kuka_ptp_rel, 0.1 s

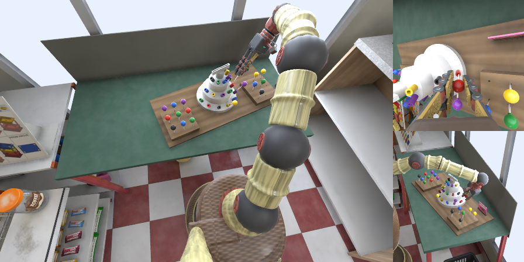R joints 20 39 15 54 23 93 -40, 692 -130 123, -18 48 -86, 24 -83 -51, 21. Torso joints 29. Camera 43 181 722, 46 -5 -88, -11 -99 0

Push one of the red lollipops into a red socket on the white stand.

PTP_REL {A1 0.06, A2 0.34, A3 0.06, A4 -0.02, A5 0.36, A6 0.38, A7 -0.05}
GRIP(12.5)
